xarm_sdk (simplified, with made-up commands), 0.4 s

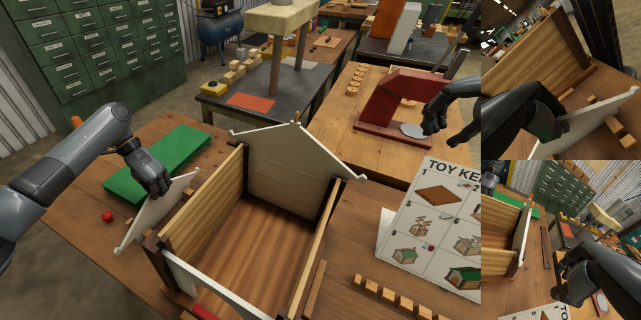R 482 -376 382, 0 0 -100, 90 43 0, 23, tips 16 27 124, 25 67 125, 6 66 124, -14 66 121. L 556 249 115, 0 0 -100, 50 86 0, 3, tips 16 -35 123, 24 -55 125, 6 -55 124, -13 -55 121. Base. Head 0 43. Camera 133 0 639, 73 0 -68, 0 -100 0
right.set_servo_cartesian([481.5, -375.7, 382.3, 180.0, -0.1, 115.2])
right.set_gripper_position(205)
right.move_thumb(16.2, 26.9, 123.6)
right.move_index(25.3, 66.5, 124.5)
right.move_middle(5.6, 66.4, 124.3)
right.move_ring(-14.3, 66.4, 120.9)
left.set_servo_cartesian([555.8, 248.9, 114.9, 179.8, -0.2, 149.7])
left.set_gripper_position(31)
left.move_thumb(16.4, -35.0, 123.4)
left.move_index(24.2, -54.7, 125.1)
left.move_middle(5.6, -55.2, 124.4)
left.move_ring(-13.3, -54.9, 121.0)
base.move(0.0, 0.0, 0.0)
head.move(0.0, 42.9)

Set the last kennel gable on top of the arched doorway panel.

right.set_servo_cartesian([481.5, -375.8, 382.3, 180.0, -0.1, 115.2])
right.set_gripper_position(204)
right.move_thumb(16.3, 26.9, 123.6)
right.move_index(25.5, 66.8, 124.4)
right.move_ring(-14.5, 66.4, 120.8)
left.set_servo_cartesian([555.7, 248.4, 156.7, 179.7, -0.1, 150.7])
left.set_gripper_position(0)
left.move_thumb(23.7, -76.9, 99.9)
left.move_index(22.2, -28.8, 111.2)
left.move_middle(5.6, -43.6, 118.5)
left.move_ring(-12.3, -48.0, 118.1)
base.move(-0.1, 0.0, 0.0)
